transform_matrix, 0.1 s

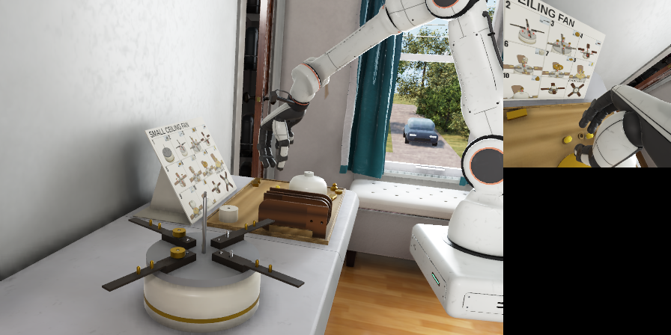R 532 -406 140, -5 5 -100, 61 -79 -7, 32, tips 21 40 177, 34 93 178, 9 93 178, -14 58 94, -30 56 84. Base. Camera 479 927 432, 9 -97 -23, -99 -10 5
matrix: 0.792 0.608 -0.047 0.532 0.610 -0.791 0.053 -0.406 -0.005 -0.070 -0.998 0.140; gripper: 0.032; thumb: 0.021 0.040 0.177; index: 0.034 0.093 0.178; middle: 0.009 0.093 0.178; ring: -0.014 0.058 0.094; little: -0.030 0.056 0.084
base: 0.000 0.000 0.000

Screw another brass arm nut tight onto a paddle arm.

matrix: 0.878 0.478 -0.024 0.516 0.478 -0.878 0.026 -0.468 -0.008 -0.034 -0.999 0.123; thumb: 0.021 0.039 0.177; ring: -0.014 0.058 0.093; little: -0.030 0.056 0.083
